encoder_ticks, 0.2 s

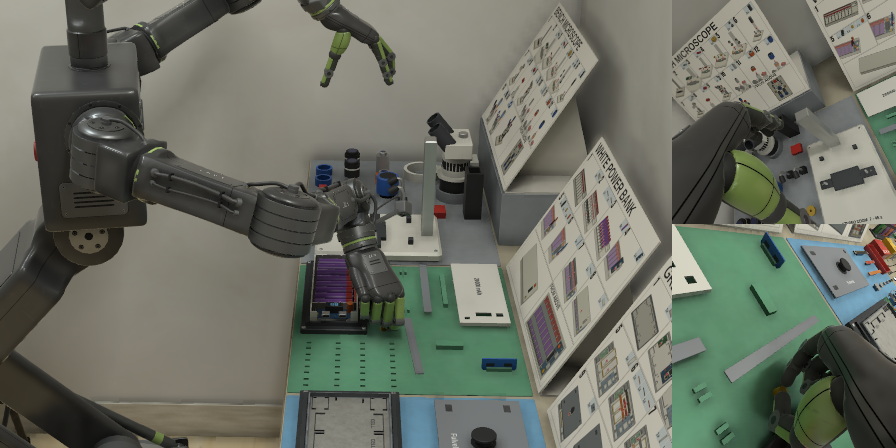R joints 81 40 -103 103 54 -101 137, 477 -258 787, -1 0 -100, 32 -95 0, 1, tips 17 34 106, 19 56 108, 7 44 64, -10 41 58, -21 41 52. L joints 113 28 -80 100 78 -95 71, 490 68 1117, 0 0 -100, -100 0 0, 96, tips 15 12 123, 21 -106 124, 4 -106 125, -13 -107 122, -28 -104 102. Torso joints 352. Base. Camera 112 -1842 1743, 16 89 -43, 98 -17 1
2975,2506,880,3219,2664,895,3607,1,17,34,106,19,56,108,7,44,64,-10,41,58,-21,41,52,3336,2370,1132,3191,2941,967,2853,96,15,12,123,21,-106,124,4,-106,125,-13,-107,122,-28,-104,102,352,0,0,2048

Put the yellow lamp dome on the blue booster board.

2993,2515,893,3239,2678,875,3596,0,18,38,104,20,52,106,7,45,64,-10,42,57,-21,41,52,3336,2370,1132,3192,2941,967,2853,96,15,12,123,21,-106,124,4,-106,125,-13,-107,122,-28,-104,102,352,0,0,2048
